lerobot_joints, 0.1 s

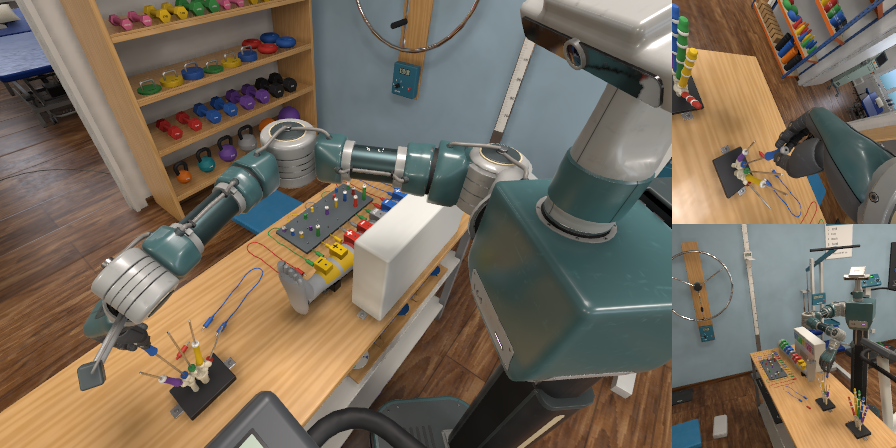R joints 92 21 -94 80 56 -84 70, 660 -38 1038, -7 -15 -99, 98 -20 -4, 5, tips 15 37 124, 21 56 125, 4 57 125, -13 52 121, -28 54 109. Torso joints 749. Base. Camera 340 265 1577, -4 -73 -68, -100 6 -1
{"j1.pos": 91.6, "j2.pos": 20.7, "j3.pos": -94.0, "j4.pos": 80.1, "j5.pos": 56.4, "j6.pos": -83.5, "j7.pos": 70.5, "grip.pos": 6, "thumb_x.pos": 15.1, "thumb_y.pos": 36.7, "thumb_z.pos": 124.0, "index_x.pos": 21.0, "index_y.pos": 56.5, "index_z.pos": 125.1, "middle_x.pos": 3.5, "middle_y.pos": 57.5, "middle_z.pos": 125.4, "ring_x.pos": -12.6, "ring_y.pos": 52.3, "ring_z.pos": 121.3, "little_x.pos": -27.5, "little_y.pos": 54.0, "little_z.pos": 108.9, "t1.pos": 748.6, "forward.pos": 0.0, "left.pos": 0.0, "turn_left.pos": 0.0}

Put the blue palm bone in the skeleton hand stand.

{"j1.pos": 90.4, "j2.pos": 20.8, "j3.pos": -94.9, "j4.pos": 80.3, "j5.pos": 55.5, "j6.pos": -82.4, "j7.pos": 71.5, "grip.pos": 0, "thumb_x.pos": 13.7, "thumb_y.pos": 45.4, "thumb_z.pos": 121.1, "index_x.pos": 20.8, "index_y.pos": 53.6, "index_z.pos": 124.2, "middle_x.pos": 4.3, "middle_y.pos": 49.8, "middle_z.pos": 121.7, "ring_x.pos": -12.6, "ring_y.pos": 52.6, "ring_z.pos": 121.4, "little_x.pos": -27.4, "little_y.pos": 54.0, "little_z.pos": 108.9, "t1.pos": 748.8, "forward.pos": -0.2, "left.pos": -0.1, "turn_left.pos": 0.0}
